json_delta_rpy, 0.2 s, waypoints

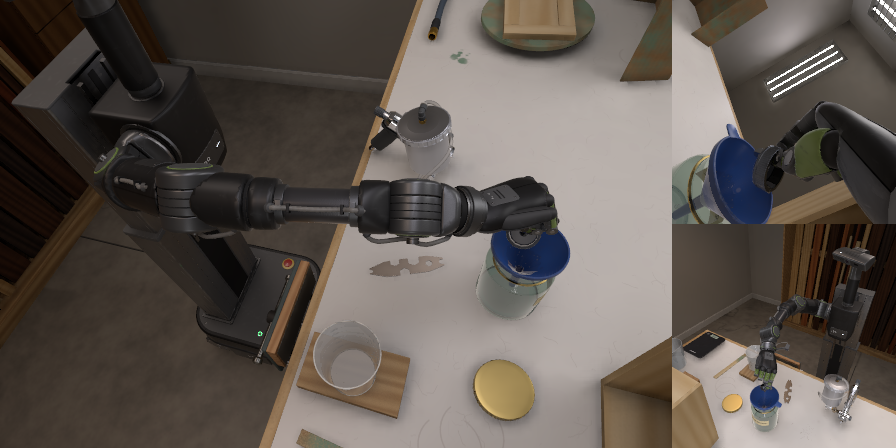R 750 -107 1134, 53 6 -85, 66 59 46, 0, tips 17 44 112, 20 62 112, 7 50 64, -12 47 57, -25 45 52. Camera 635 -498 1678, -25 50 -83, 95 29 -12

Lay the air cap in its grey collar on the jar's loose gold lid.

{"arm": {"position": {"x": -1.0, "y": 0.9, "z": 0.8}, "thumb": {"thumb_x": 0.2, "thumb_y": 1.9, "thumb_z": -1.2}, "index": {"index_x": -0.2, "index_y": -2.1, "index_z": -0.5}, "middle": {"middle_x": 0.0, "middle_y": 0.1, "middle_z": 0.0}, "ring": {"ring_x": -0.1, "ring_y": -0.6, "ring_z": 0.5}, "little": {"little_x": 0.2, "little_y": 0.0, "little_z": 0.0}}}
